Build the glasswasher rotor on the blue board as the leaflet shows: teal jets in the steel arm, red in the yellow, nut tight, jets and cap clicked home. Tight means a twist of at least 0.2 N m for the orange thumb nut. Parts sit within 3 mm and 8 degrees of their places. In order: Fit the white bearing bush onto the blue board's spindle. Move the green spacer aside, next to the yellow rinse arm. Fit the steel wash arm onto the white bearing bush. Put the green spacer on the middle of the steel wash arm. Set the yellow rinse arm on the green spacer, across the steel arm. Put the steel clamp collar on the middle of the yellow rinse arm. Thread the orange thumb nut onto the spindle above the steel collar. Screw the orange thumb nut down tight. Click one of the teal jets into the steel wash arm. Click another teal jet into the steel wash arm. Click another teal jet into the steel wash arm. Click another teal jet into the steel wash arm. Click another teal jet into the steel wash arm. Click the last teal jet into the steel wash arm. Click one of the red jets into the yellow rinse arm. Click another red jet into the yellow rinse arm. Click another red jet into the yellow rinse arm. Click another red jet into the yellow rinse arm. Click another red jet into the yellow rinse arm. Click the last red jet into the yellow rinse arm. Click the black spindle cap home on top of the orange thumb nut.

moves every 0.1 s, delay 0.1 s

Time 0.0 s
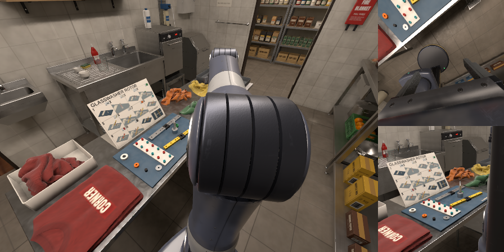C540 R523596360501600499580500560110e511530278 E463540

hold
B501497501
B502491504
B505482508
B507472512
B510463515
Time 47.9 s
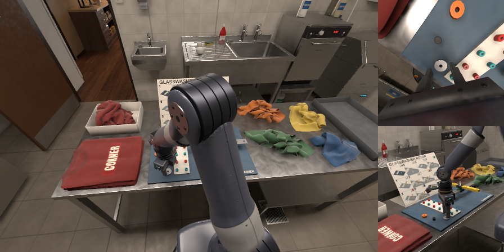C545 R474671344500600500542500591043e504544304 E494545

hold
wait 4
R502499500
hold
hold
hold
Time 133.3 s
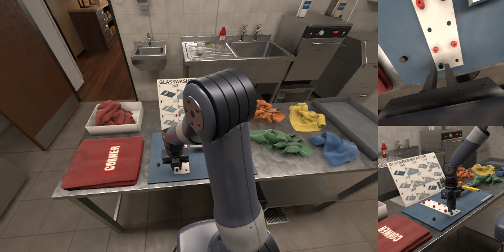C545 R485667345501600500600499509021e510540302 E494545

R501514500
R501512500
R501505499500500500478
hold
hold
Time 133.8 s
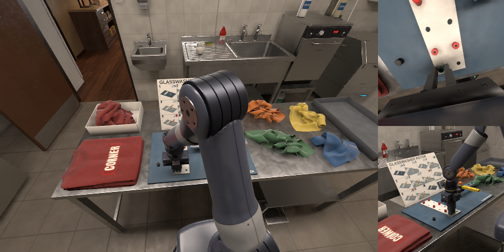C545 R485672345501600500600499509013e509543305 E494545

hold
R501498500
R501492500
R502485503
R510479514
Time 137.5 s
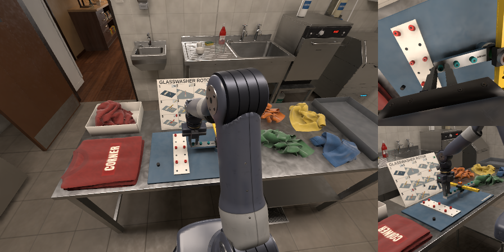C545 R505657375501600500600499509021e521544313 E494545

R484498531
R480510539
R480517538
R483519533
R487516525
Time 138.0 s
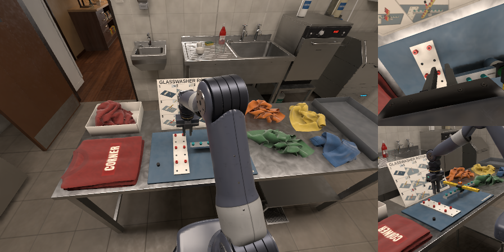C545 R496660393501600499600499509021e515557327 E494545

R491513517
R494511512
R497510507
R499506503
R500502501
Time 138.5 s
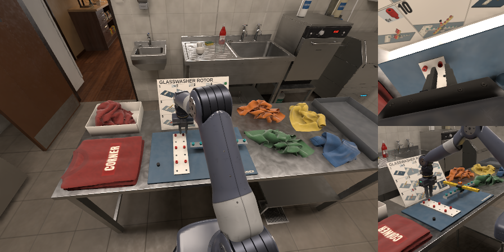C545 R492667401501600500600499509021e512565333 E494545

hold
hold
R500507500
R500513500
R500510499
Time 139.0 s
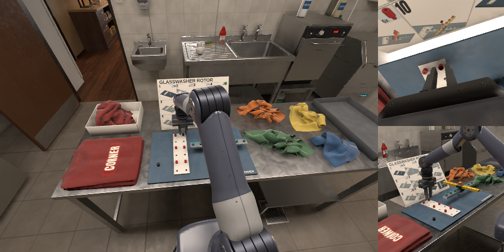C545 R492670402501600500600499509021e512566334 E494545

R501504499
hold
hold
R501499499500500500478
hold
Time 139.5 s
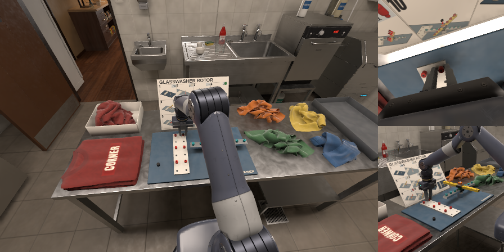C545 R492672402501600500600499509017e512567334 E494545

hold
hold
R501497499
R501491499
R504485500
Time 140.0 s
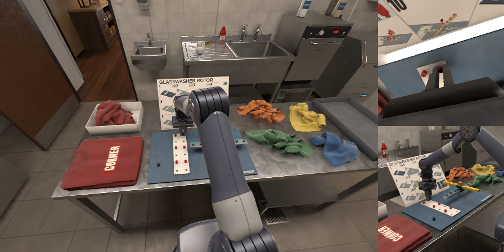C545 R492670402501600500600499509012e512566334 E494545

R516479502
R530475504
R543474506
R549476507
R551477507
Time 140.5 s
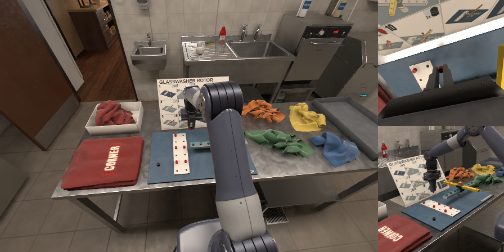C545 R509658404500600500600500509012e521560331 E494545

R550478507
R544482506
R537486505
R529490504
R523493503
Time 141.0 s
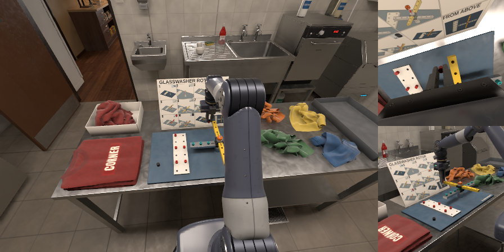C545 R531649408501600499600500509012e532558330 E494545

R516498502
R511501501
R505502500
hold
hold
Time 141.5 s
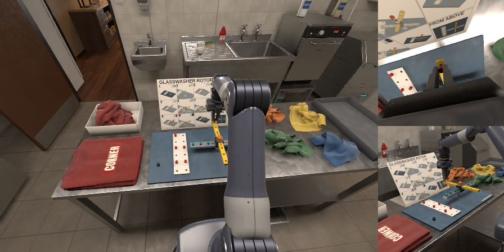C545 R536649409501600499600499509012e534559331 E494545

R500499498
hold
R500502499
R500505500
R501506500
R501506499
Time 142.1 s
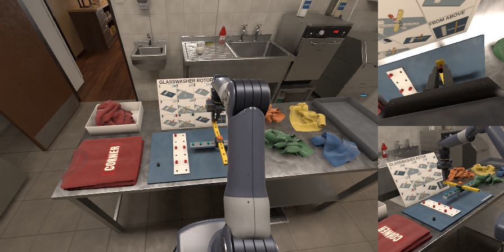C545 R536651409501600499600499509012e534559332 E494545

R501507499
R500507499
R500502499
R501500499
R501499499
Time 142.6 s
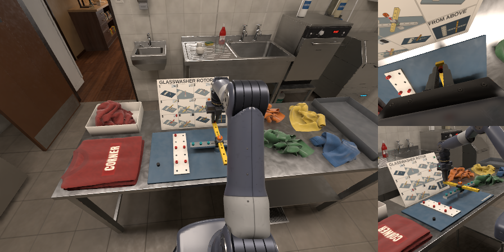C545 R536653409501600500600499509012e534560332 E494545

hold
hold
R500499499501500500514
R500499499501500500509
hold
hold
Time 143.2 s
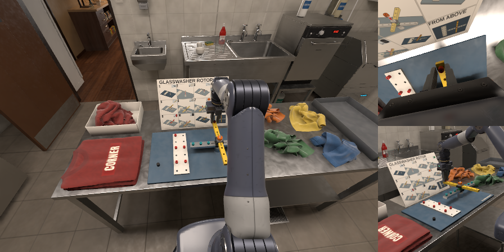C545 R536653409501600500600499509021e534560332 E494545

R500495499
R500488499
R491485497
R476487495
R461496493
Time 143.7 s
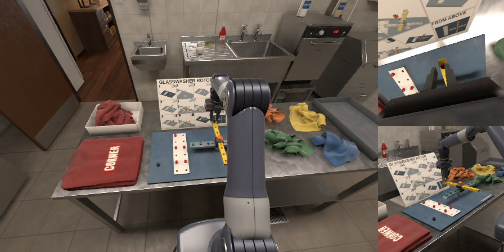C545 R531648408501600500600499509021e532557330 E494545

R452507491
R448516491
R449518491
R448519491
R449518491
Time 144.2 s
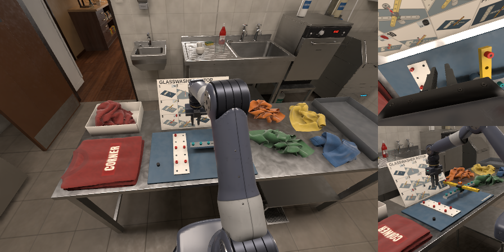C545 R504656404501600500600499509021e519559330 E494545

R453518492
R460516493500500501500
R470513494
R477511495
R486510496
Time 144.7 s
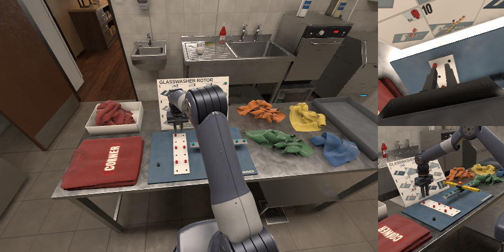C545 R484664401501600500600499509021e508565332 E494545

R491509497
R495506498
hold
R501500499
R501499499
hold
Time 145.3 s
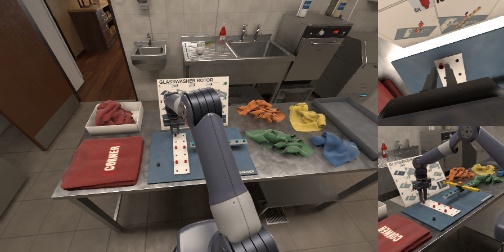C545 R481667401500600500600500509021e507567332 E494545

R501503499
R501511499
R501512499
R501506499
R501502499
hold
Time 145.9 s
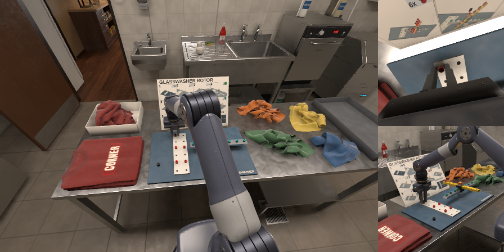C545 R481672401500600500600500509021e506569333 E494545

hold
R501499499500500500478
hold
hold
hold
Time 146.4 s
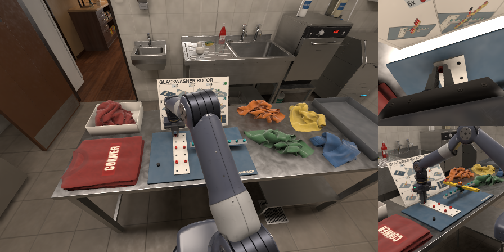C545 R481672401501600500600499509012e506569334 E494545

R501497499
R501491499
R503484499
R513476499
R526471499
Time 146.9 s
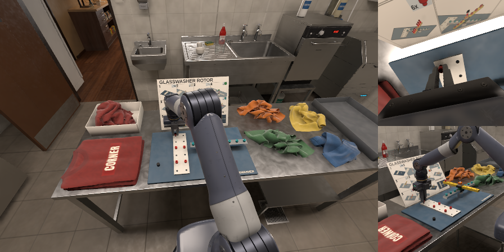C545 R482667401501600500600499509012e508565331 E494545

R540473499
R550477499
R554482499
R555485498
R554485498
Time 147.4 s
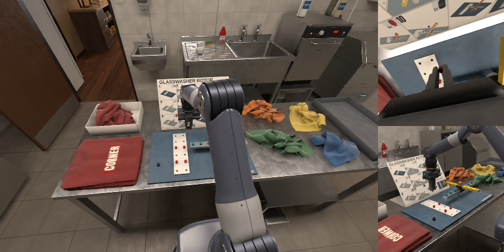C545 R506655400500600500600500509012e522555327 E494545

R553485498
R546488498
R540490499
R531494499
R523496499
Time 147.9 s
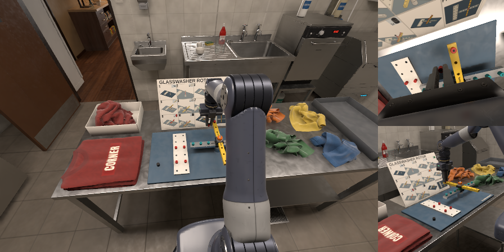C545 R531649399500600500600500509012e532552324 E494545

R516500499
R511503499
R505503499
hold
hold
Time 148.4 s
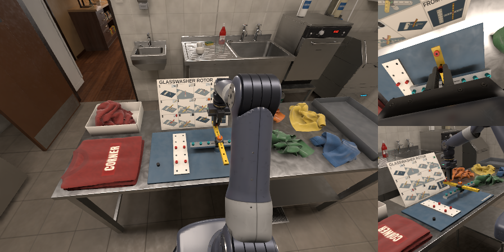C545 R537649399500600500600500509012e535552324 E494545

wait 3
R500499499
hold
hold
R500502499
R500506499
R500507499
R501506499
R501506499
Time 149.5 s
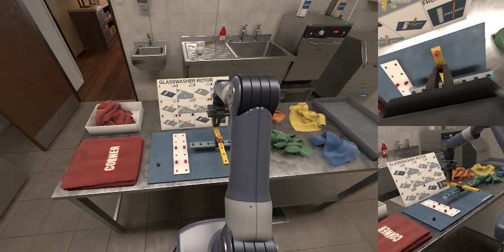C545 R537652399500600500600500509012e535553325 E494545

R500508499
R500502499
R500499498
hold
hold
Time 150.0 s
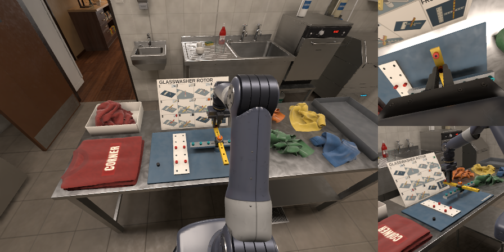C545 R537653399500600500600500509012e535553325 E494545

R500499498500500500515
R500499498500500500509
hold
hold
R500495499
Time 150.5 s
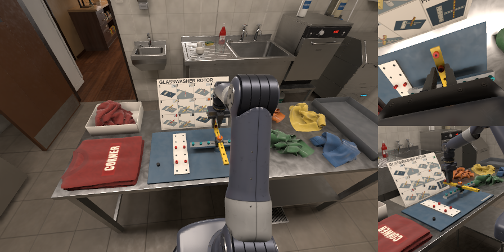C545 R537653399501600500600499509021e535553325 E494545

R499488499
R490485495
R475486487
R462490481
R455494477
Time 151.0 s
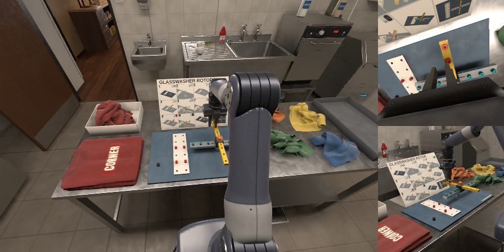C545 R527647395501600500600499509021e530549320 E494545

R450498475
R449500474
R451506475
R457517478499500500500
R466526483
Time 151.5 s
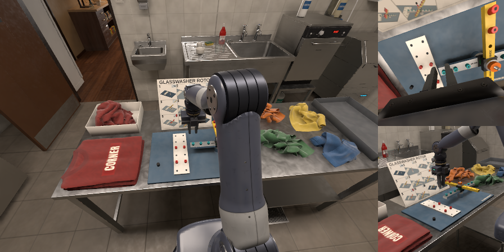C545 R500650382501600500600499509021e519546314 E494545

R478532488
R489531493
R496525497
R498518498
R500513498
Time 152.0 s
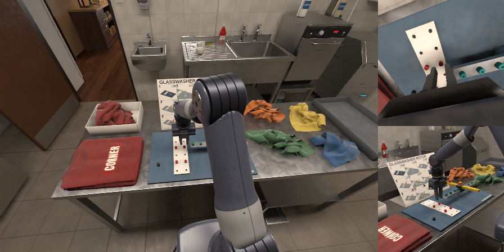C545 R493665379501600500600499509021e514551319 E494545

R501508499
R501504500
hold
hold
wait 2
R501506499
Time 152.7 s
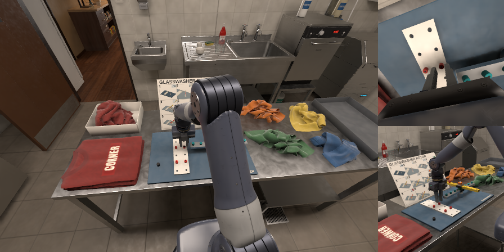C545 R493668379501600500600499509021e513552321 E494545

R501513499
R501511499
R501504499500500500478
hold
hold
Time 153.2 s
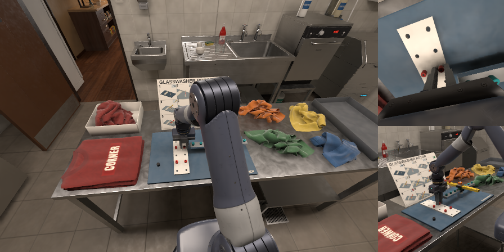C545 R494672379501600500600499509013e513554323 E494545

hold
R500498499
R500491499
R501481500
R504467501
